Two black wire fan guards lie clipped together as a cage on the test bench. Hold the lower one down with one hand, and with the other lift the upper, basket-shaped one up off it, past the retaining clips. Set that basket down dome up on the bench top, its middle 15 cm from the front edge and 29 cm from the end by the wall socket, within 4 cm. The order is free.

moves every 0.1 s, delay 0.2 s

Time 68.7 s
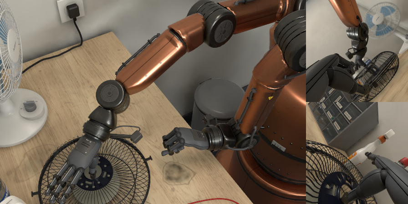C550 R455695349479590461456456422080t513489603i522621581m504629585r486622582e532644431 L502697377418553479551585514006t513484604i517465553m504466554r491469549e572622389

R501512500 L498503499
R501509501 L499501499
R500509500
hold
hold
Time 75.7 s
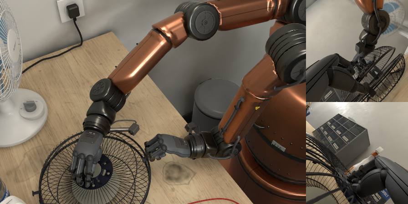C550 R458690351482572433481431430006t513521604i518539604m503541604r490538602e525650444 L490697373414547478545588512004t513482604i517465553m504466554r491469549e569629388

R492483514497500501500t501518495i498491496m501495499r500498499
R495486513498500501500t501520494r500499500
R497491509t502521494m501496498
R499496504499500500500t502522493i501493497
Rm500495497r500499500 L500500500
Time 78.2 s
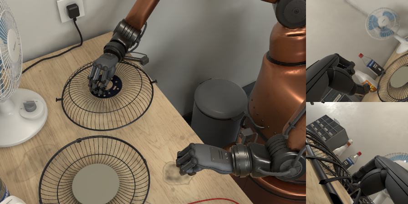C550 R459694422470565431474424440003t512521605i515536603m503539604r490536601e525631494 L509670348429570500570571500007t513485604i517465553m504466554r491469549e599597372

R500507500
R500504499
R500502500
hold
hold
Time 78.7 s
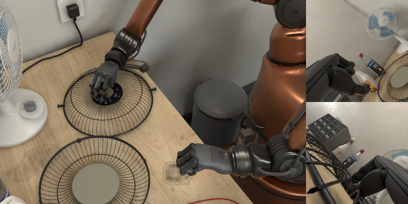C550 R459702422470565430475424440003t512521605i515536603m503539604r490536601e524637494 L509670348429570500570571500007t513485604i517465553m504466554r491469549e599597372

Rt501521494i501495498
Rt500509498i501497499m501498499
Rt500499500i500501500m500501500r500501500
Rt500498500i499502501m500503500r500503500
Rt500496499i498504500m499505500r500504500
Rt500492499i498519501m499516501r498520501
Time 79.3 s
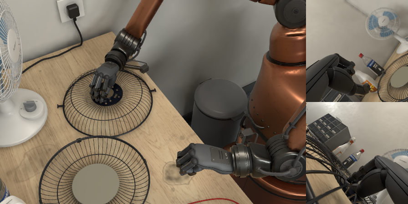C550 R459702423470565431474424440007t512518605i516536603m503540604r490537601e523637494 L509670348429570500570571500007t513485604i517465553m504466554r491469549e599597372

Rt501493499i499526500m500516501r499518501
Rt501497500i501519500r500513500
Rt501503500i502509500m501506500r501507500
Rt501505500i503501501r501504500
Rt500505500m500501500
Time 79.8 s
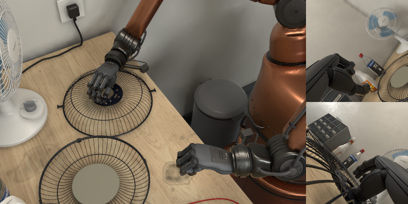C550 R459702422470566431474425440033t512512604i515559604m503557605r489555602e523637494 L509670348429570500570571500007t513485604i517465553m504466554r491469549e599597372

R501500503503500498500t500505500
R502500508507500497500
R502497510509500497500
R503494509508500497500
R504489508505500497500
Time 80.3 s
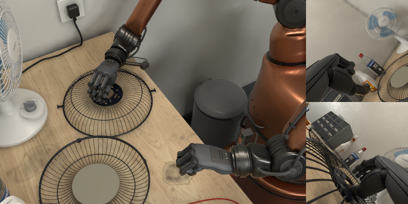C550 R460702426473572437472431433026t513520604i517559605m503559605r489559602e525632494 L509670348429570500570571500007t513485604i517465553m504466554r491469549e599597372

R505486509503500498500
R505482511
R505478512
R506471514499500501500
R507463516497500501500
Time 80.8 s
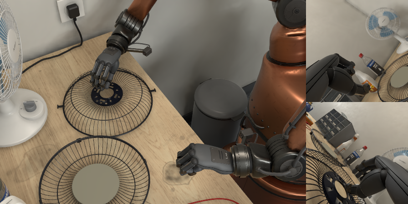C550 R462695431474576441469436430026t513520604i517559605m503559605r489559602e529624495 L509670348429570500570571500007t513485604i517465553m504466554r491469549e599597372

R508458518496499502500
R508459520496499502500
R508465519496500501500
R507474516497500501500
R505485510
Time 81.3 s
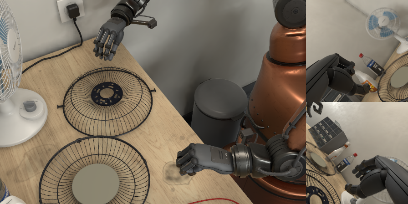C550 R466674440472572436472431434026t513520604i517559605m503559605r489559602e538612500 L509670348429570500570571500007t513485604i517465553m504466554r491469549e599597372

R502495504
hold
hold
hold
hold
